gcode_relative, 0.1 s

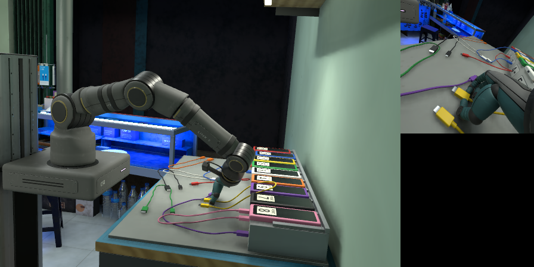R 485 50 856, -34 -3 -94, -8 100 0, 5, tips 15 25 90, 15 50 91, 5 37 60. Base. Camera 618 -1011 1250, -16 97 -17, 98 18 6

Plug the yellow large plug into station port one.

G91 G1 X0.1 Y0.2 Z5.7 A0.0 B0.0 C0.0 S0.0
M100 (thumb) 0.0 -1.1 0.5
M100 (index) -0.6 0.8 1.3
